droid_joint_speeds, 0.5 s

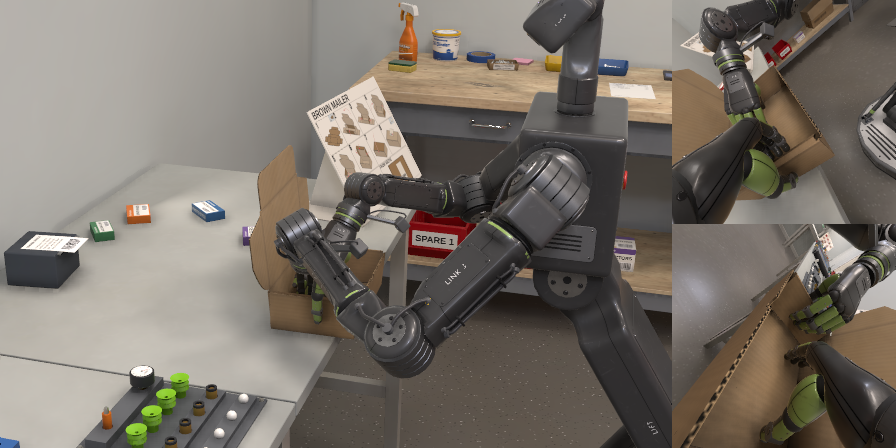R joints 35 28 -45 102 57 -65 -46, 477 -49 865, 33 0 -94, 6 100 3, 96, tips 14 -13 122, 21 105 124, 4 106 125, -13 107 122, -28 104 102. L joints 40 32 -41 100 75 -82 -43, 435 94 893, 0 1 -100, -4 100 1, 31, tips 15 -24 125, 21 -70 125, 4 -70 125, -12 -69 122, -28 -67 109. Torso joints 450. Base. Camera -28 1659 1704, 25 -90 -36, -96 -27 1

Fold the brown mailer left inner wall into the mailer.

[0.00, 0.00, 0.00, 0.00, 0.00, 0.00, 0.00, 0.08, 0.000, 0.000, 0.000, 0.000, 0.000, 0.000, 0.000, 0.000, 0.000, 0.000, 0.000, 0.000, 0.000, 0.000, 0.000, -0.01, 0.00, 0.00, 0.00, 0.00, 0.01, -0.01, 0.90, 0.003, -0.037, -0.009, 0.000, 0.018, -0.004, 0.000, 0.009, -0.004, 0.000, 0.006, -0.001, 0.000, 0.000, 0.000, 0.000, 0.000, 0.000, 0.000]
